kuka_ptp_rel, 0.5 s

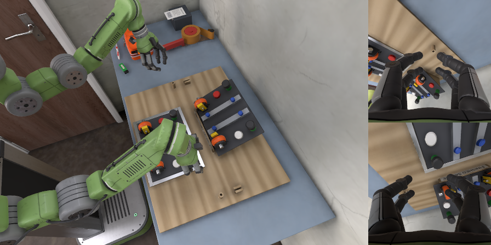R joints -3 -16 77 58 51 -131 -22, 545 -161 149, 24 7 -97, 28 95 13, 69, tips 18 -43 146, 18 42 146, -18 43 147, -18 -43 146. L joints 19 -1 74 41 70 -138 -103, 566 291 167, 19 -24 -95, 79 61 0, 27, tips 18 22 147, 18 -22 147, -18 -22 146, -18 21 147. Torso joints 689. Base. Camera 470 -411 856, 12 48 -87, 93 -37 -8

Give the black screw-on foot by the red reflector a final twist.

R: PTP_REL {A1 18.48, A2 7.12, A3 -5.49, A4 0.05, A5 17.48, A6 -9.11, A7 -49.63}
R: GRIP(69.2)
